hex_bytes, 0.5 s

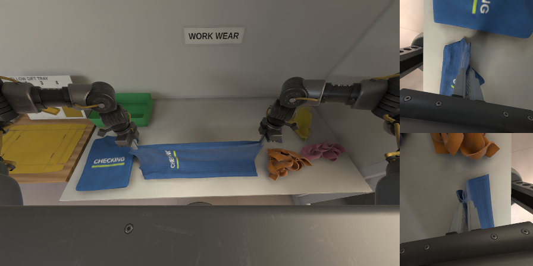R 316 580 339, 0 100 -9, 3 -9 -100, 6. L -318 581 313, 0 100 -9, -3 9 100, 5. Base. Head 0 56. Camera 785, 0 83 56, 100 0 0

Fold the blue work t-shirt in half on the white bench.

7FCA1469C7AB7FB7FFF497FF60169D8588007F1FFF800800800800800
